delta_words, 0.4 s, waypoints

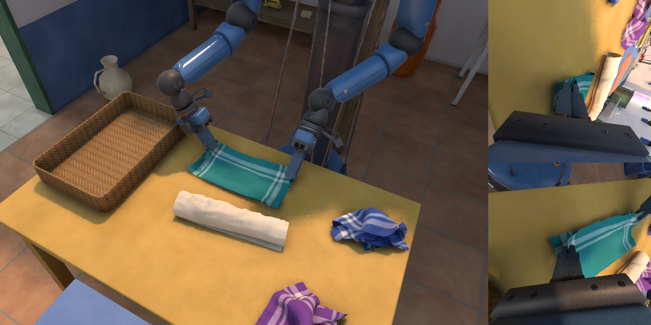R -86 781 814, 48 85 -22, 73 -53 -43, 2. L 151 781 702, -37 67 -64, -32 -74 -59, 5. Base. Camera 810, 1 72 69, 100 -2 0

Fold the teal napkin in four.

R right 3 down 7 away 5 ccw 1 tipleft 5 close 2 L right 3 down 6 away 5 tipnear 2 close 5 B500500500
